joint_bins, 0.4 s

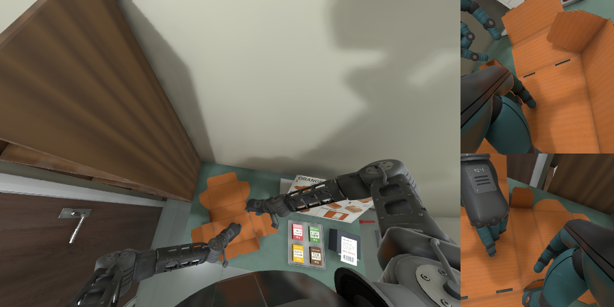R joints 48 47 -124 105 -3 -18 67, 194 -132 913, -24 1 -97, 51 85 -12, 17, tips 15 24 124, 15 69 126, 7 44 74, -10 40 66. L joints 17 26 -107 85 -32 -33 67, 121 -8 837, 3 1 -100, -44 90 0, 47, tips 13 -6 124, 14 -91 125, 6 -44 73, -10 -41 64. Torso joints 671. Base. Head -12 69. Camera 215 -12 1810, 35 -8 -93, -21 -98 0

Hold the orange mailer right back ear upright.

142 108 116 105 144 145 122 45 128 128 128 128 128 128 128 128 128 128 128 128 128 128 128 128 128 128 128 136 128 128 128 128 128 128 128 128 128 128 128 128 128 128 128 128 128 128
